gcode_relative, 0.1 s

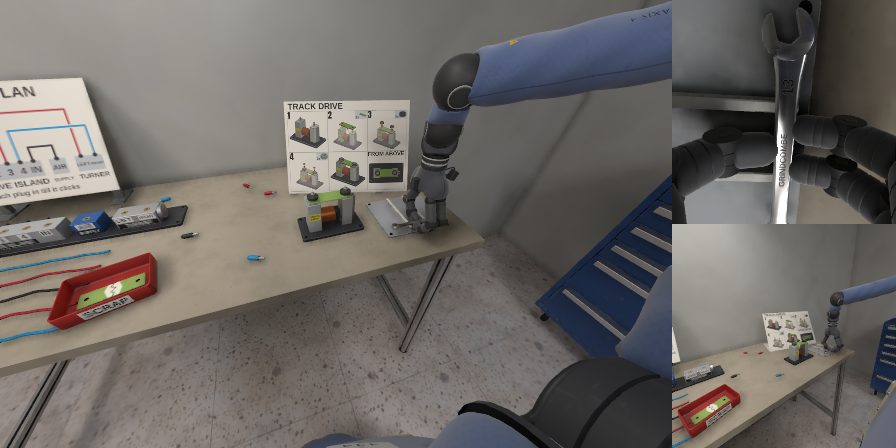R 559 -376 13, -5 0 -100, -100 -6 5, 7, tips 0 -16 157, 15 14 159, -15 14 159. Base. Head -14 40. Camera 137 -27 432, 74 -18 -64, -24 -97 0

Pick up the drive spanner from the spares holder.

G91 G1 X-0.1 Y0.1 Z15.2 A0.0 B0.0 C0.0 S0.0
